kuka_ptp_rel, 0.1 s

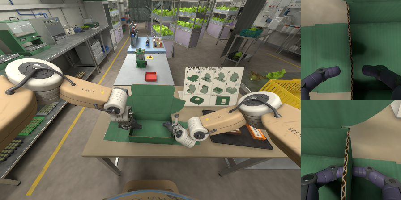R joints 79 16 -130 98 -18 -62 -121, 481 -133 7, 75 10 -66, 5 -99 -9, 0, tips 0 -7 129, 0 8 130. L joints 96 6 -123 96 -56 -14 -94, 420 115 44, 27 -2 -96, -5 -100 1, 35, tips 0 26 130, 0 -25 130. Torso joints 523. Base. Head 0 44. Camera 102 0 596, 72 0 -70, 0 -100 0

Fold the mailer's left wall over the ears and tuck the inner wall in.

L: PTP_REL {A1 1.89, A2 2.51, A3 1.00, A4 2.59, A5 -0.67, A6 -0.27, A7 1.70}
L: GRIP(35.0)
